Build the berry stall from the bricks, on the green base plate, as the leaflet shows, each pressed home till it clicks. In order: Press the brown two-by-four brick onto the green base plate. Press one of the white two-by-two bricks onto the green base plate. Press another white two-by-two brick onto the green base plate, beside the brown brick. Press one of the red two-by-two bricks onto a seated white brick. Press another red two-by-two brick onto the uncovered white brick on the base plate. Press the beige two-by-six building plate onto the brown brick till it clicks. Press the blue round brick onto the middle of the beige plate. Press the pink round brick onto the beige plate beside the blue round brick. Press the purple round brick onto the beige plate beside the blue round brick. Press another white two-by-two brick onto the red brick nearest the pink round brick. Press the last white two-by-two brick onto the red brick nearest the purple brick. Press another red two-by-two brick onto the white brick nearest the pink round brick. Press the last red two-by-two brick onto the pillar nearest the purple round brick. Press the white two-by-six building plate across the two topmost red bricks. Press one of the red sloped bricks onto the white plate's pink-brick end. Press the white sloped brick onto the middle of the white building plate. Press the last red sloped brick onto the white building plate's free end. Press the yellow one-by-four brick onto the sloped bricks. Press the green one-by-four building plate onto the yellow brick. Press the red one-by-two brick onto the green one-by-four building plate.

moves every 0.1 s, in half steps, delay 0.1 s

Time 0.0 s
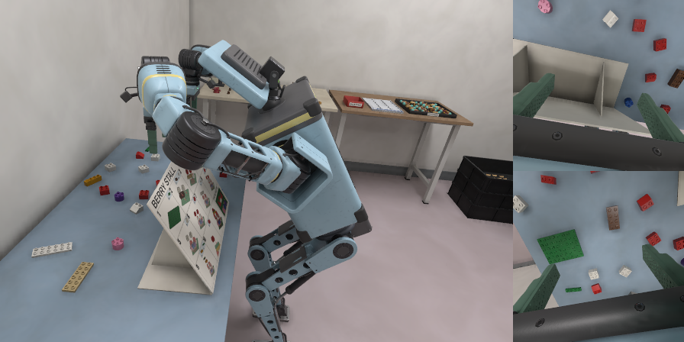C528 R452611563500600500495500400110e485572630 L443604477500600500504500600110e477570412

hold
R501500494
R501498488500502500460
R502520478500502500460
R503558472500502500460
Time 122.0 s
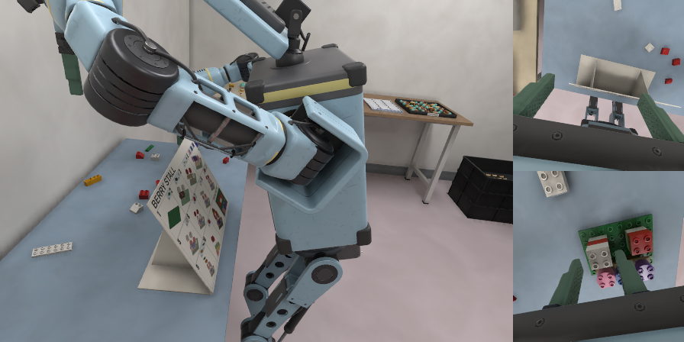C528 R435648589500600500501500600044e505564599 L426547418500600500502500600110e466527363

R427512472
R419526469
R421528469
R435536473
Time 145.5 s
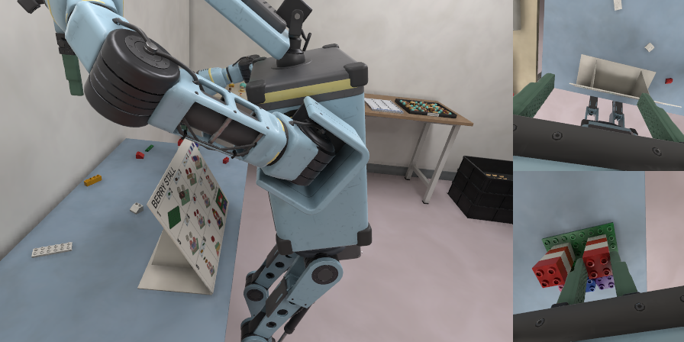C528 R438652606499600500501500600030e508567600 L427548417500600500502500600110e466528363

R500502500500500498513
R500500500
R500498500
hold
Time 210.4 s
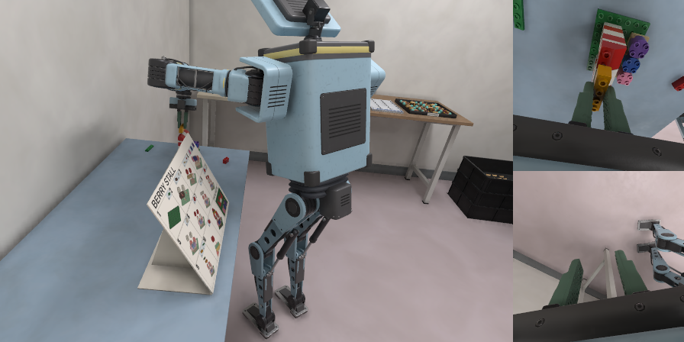C528 R567627679500600500569500427043e640549669 L435638595499596472600500498014e432566537

L500512500
L501514498
L500516500
L500522500
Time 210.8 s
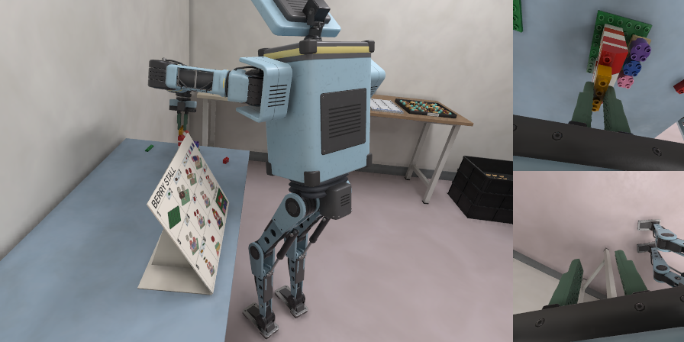C528 R568627679500600500569500427043e640549669 L435639595499596472600501498014e432567537

L500522500
hold
hold
hold
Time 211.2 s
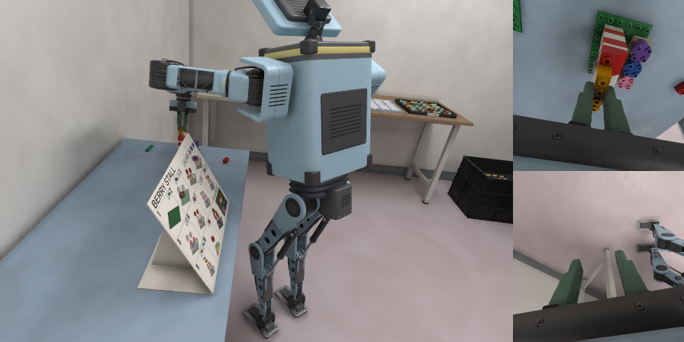C528 R568627679500600500569500427043e640549669 L435640595499596472600501498014e432567538

hold
L501512498
L501502498501500498513
L500500500
L500496500502500501500
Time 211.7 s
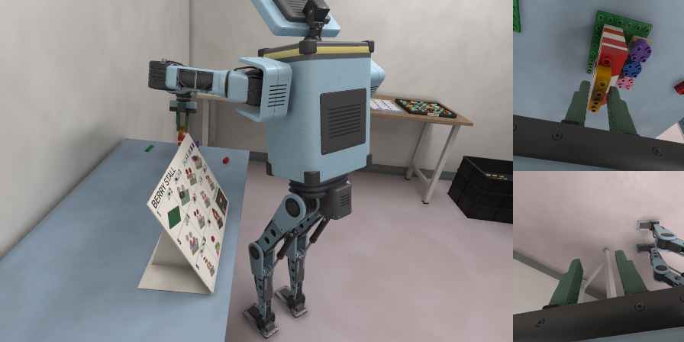C528 R567627679500600500569500427043e640549669 L435640595500596472600500498027e432567537

hold
L500496500
L497480501
L494462501
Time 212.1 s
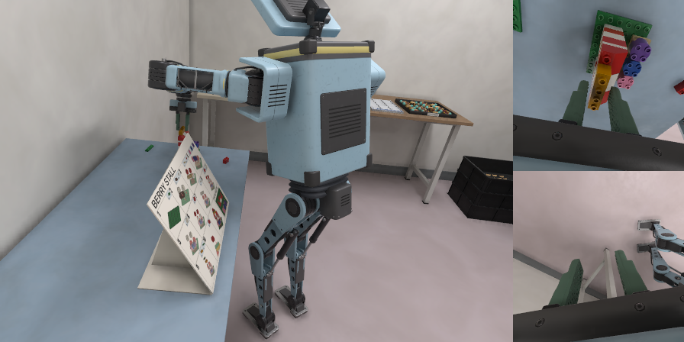C528 R567627679500600500569500427043e640549669 L435638595499596473600501498027e432566537

L478454504503502499500
L454464507507504500506e496478488
L427492511510504500500
L412524512513506499500
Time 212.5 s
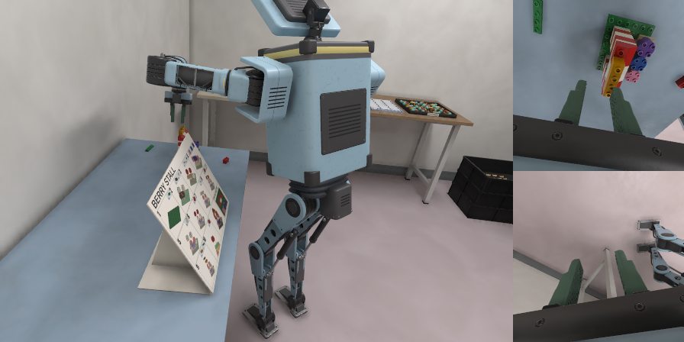C528 R568627679500600500569500427043e640550669 L426631597499597477600501496033e431563535

L410548514516506499500
L415562514516508499500
L423572513513508499500
L430578513514508500500
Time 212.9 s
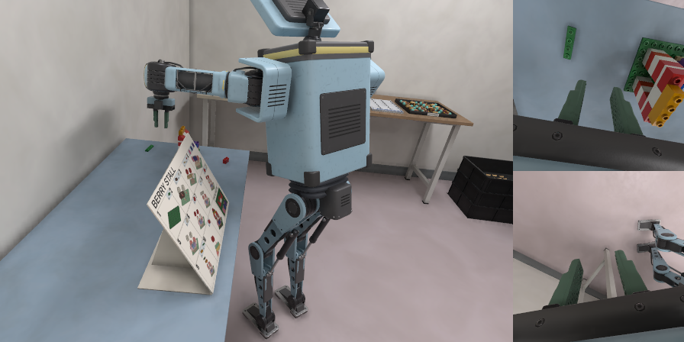C528 R567627679500600500569500427043e640550669 L407643600499599487600499491033e432570537

L440582512514508500500
L452580510514506500500e515542525
L470568508513506499500
L485552504510504500500
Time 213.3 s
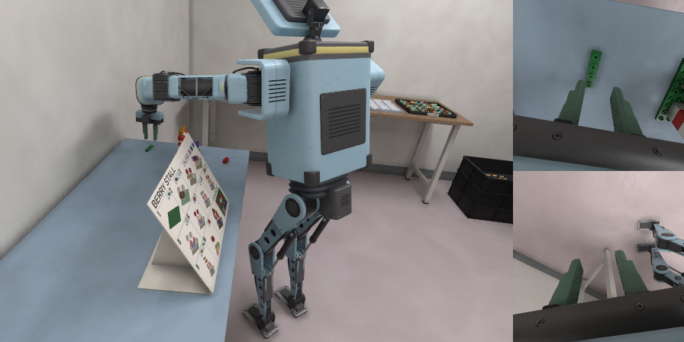C528 R567627679500600501569500427043e640549669 L396659602500600498599500486033e435579542

L496532502
hold
hold
hold
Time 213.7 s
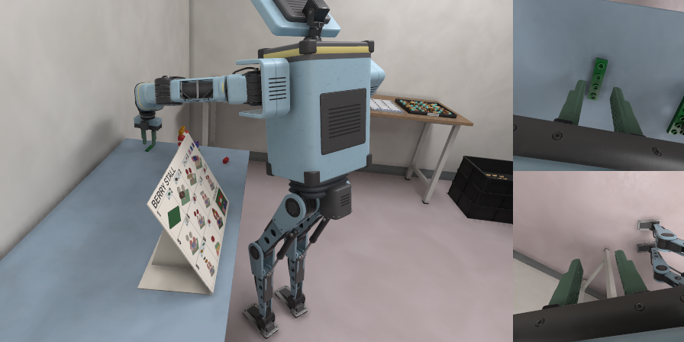C528 R567627679500600500569500427043e640549669 L396663602500600500599500485033e435582542

L498510503
L495520504
L498526503
L499522502
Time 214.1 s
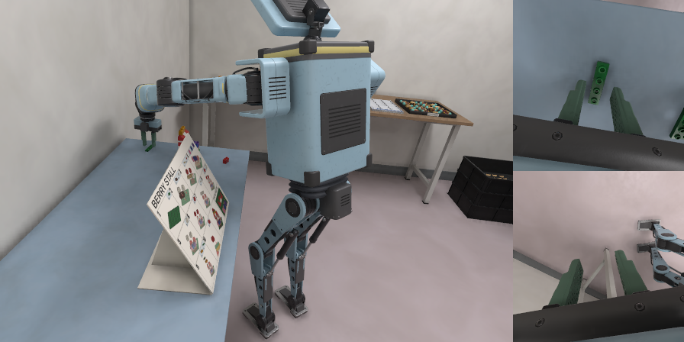C528 R567627679500600500569500427043e640549669 L395667603500600499599500485033e437584545

L500514500
L501510498
hold
L500502500
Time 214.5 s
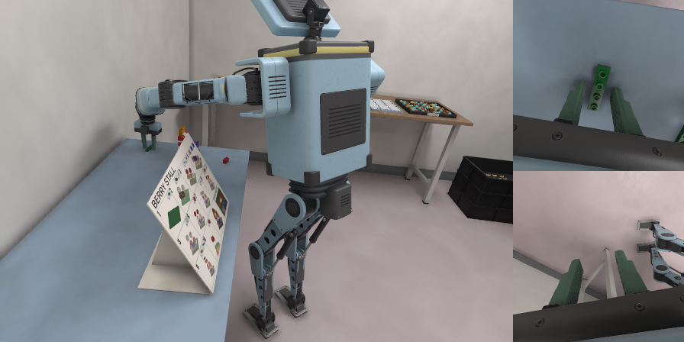C528 R567627679500600500569500427043e640549669 L395669603500600500599500485033e437586546

L499500502500500500467
L500500500
hold
hold
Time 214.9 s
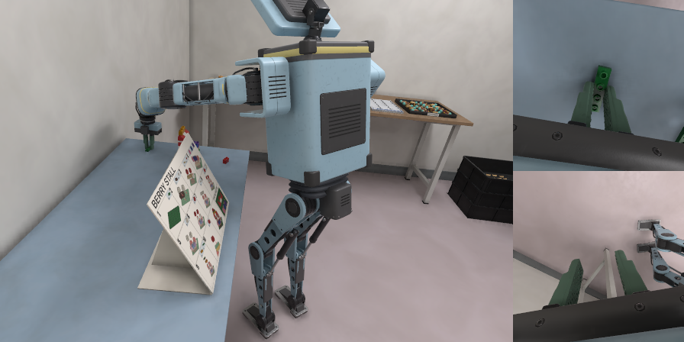C528 R567627679500600500569500427043e640549669 L395669603500600500599500485014e438586546

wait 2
L500488500
L500472500
L509448497
L524430497500498500500
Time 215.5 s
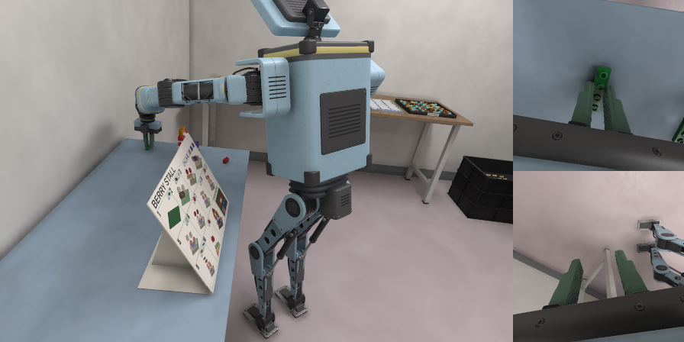C528 R567627679500600500569500427043e640549669 L395665603500600500599500485014e435582542

L539418493500494500500e475442449
L556414490501494498500
L568416486499494497500
L575420486499492497500
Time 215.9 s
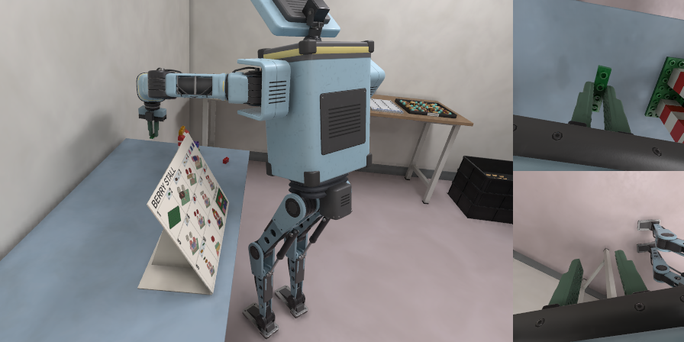C528 R567627679500600500569500427043e640550669 L405647601499600500599501489014e430571530

L581428485498492499500
L586438484498494499500
L591456485499494497500e498474472
L588474485499494497500
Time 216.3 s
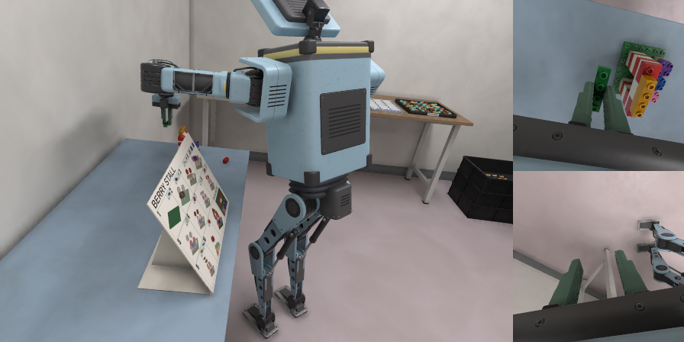C528 R567627679500600500569500427043e640550669 L423632597499600500600501494014e429564522

L564502488498494499500
L538526494
L516524499501498498500
hold
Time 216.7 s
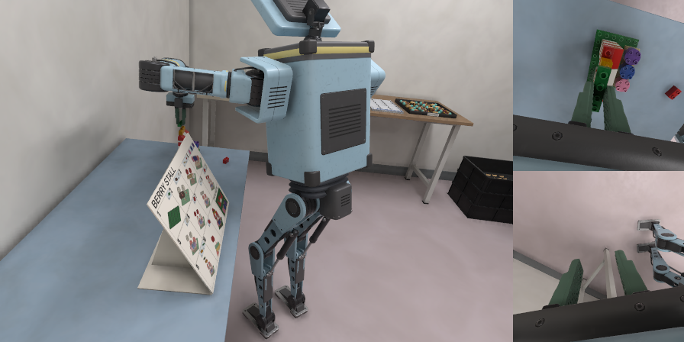C528 R567627679500600500569500427043e640550669 L435634595500600499600500497014e429565521

hold
hold
L500506500
L499512502499500502500
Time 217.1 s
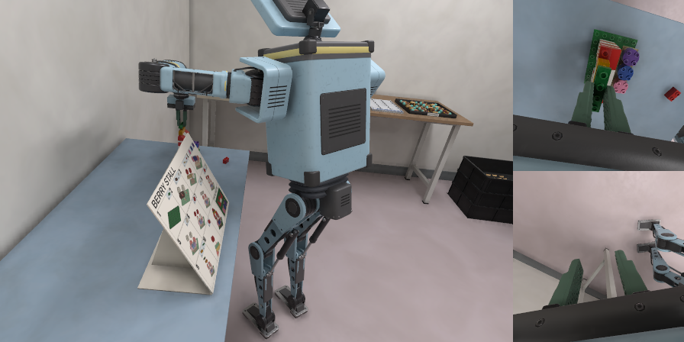C528 R567627679500600500569500427043e640549669 L435634595500600500600500498014e429565520

L499514502
L500512500
L501512498
L500514500
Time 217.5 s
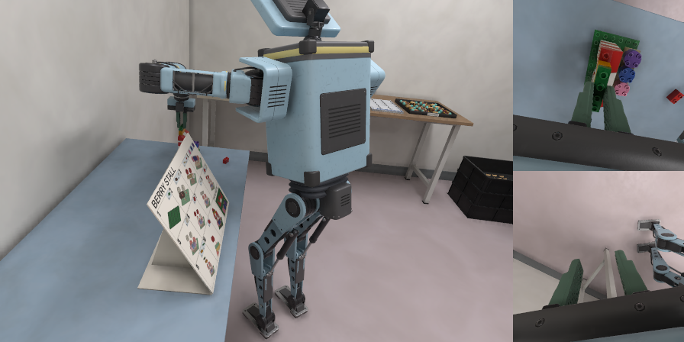C528 R567627679500600500569500427043e640549669 L435636595499600500600501498014e429566521

L500518500498500499500
L500516500
L501514498
hold
